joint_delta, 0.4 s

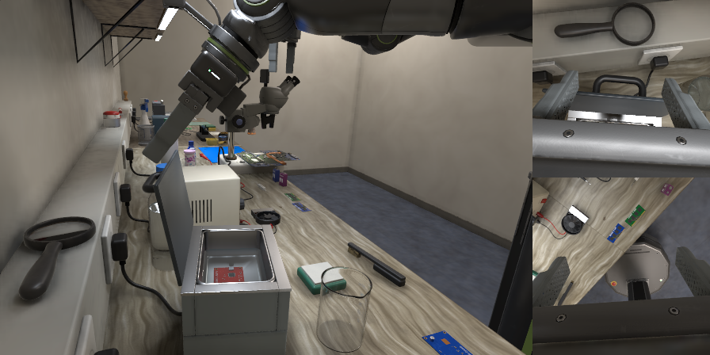R joints 62 -21 58 -4 -116 29, 596 69 1148, 0 0 -100, 0 -100 0, 110. L joints 3 58 82 39 -56 -147, 513 652 1040, 51 33 -79, 54 -84 0, 86. Torso joints 905. Camera 223 974 1124, 39 -87 -29, -91 -42 4

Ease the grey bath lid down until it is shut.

R502501496502502501500 L516486472495507480500
